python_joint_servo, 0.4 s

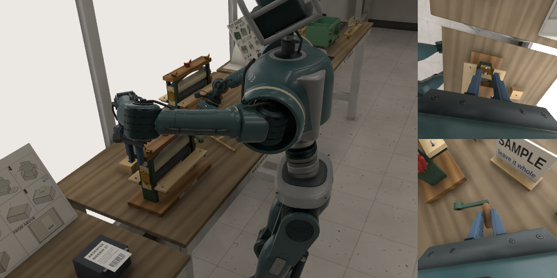R joints 17 74 -45 94 -74 38 -59, 432 -362 58, 37 49 -79, 80 -60 0, 18. L joints 102 29 -112 92 101 -74 -45, 488 126 216, 0 0 -100, 97 -26 0, 25. Torso joints 476. Base. Camera -92 1188 986, 26 -82 -51, -96 -27 -5
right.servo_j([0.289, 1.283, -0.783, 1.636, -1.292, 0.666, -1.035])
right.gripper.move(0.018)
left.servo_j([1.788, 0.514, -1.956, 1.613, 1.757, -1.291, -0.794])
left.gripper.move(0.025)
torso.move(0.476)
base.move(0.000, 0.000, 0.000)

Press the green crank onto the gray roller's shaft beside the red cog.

right.servo_j([0.288, 1.291, -0.784, 1.647, -1.288, 0.661, -0.987])
right.gripper.move(0.000)
